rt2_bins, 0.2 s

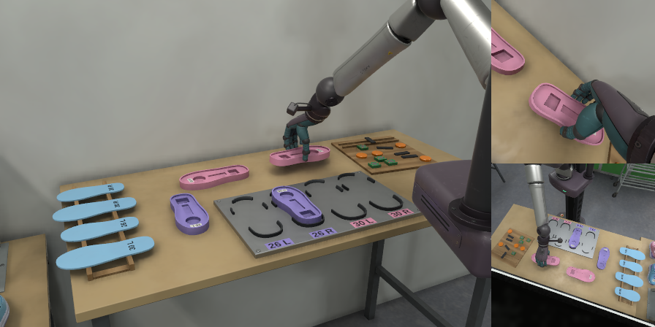R 628 316 49, 1 1 -100, 89 46 1, 62, tips 15 6 125, 21 82 126, 4 85 125, -13 89 122, -28 81 109. Base. Camera -622 520 555, 92 -4 -40, -5 -100 -1

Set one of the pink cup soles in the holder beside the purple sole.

0 110 124 137 132 123 151 132 128 129 128 128 128 128 128 128 128 128 128 128 128 128 128 128 128 128
